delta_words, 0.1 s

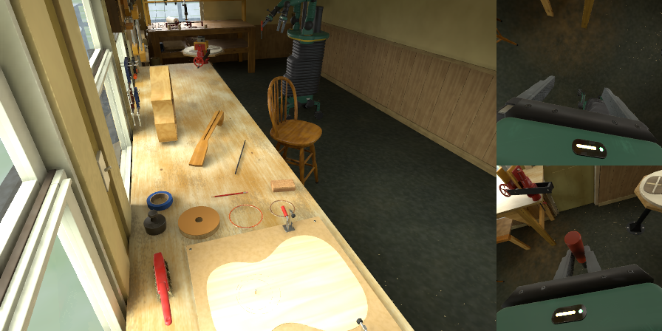R 175 587 4082, -68 71 -19, -28 0 96, 25. L 347 562 3573, -25 97 -7, -27 0 96, 110. Base. Camera 895, 0 55 84, 100 0 0

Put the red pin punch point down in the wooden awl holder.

R right 0 close 25 L right 0 tipaway 0 B503434500
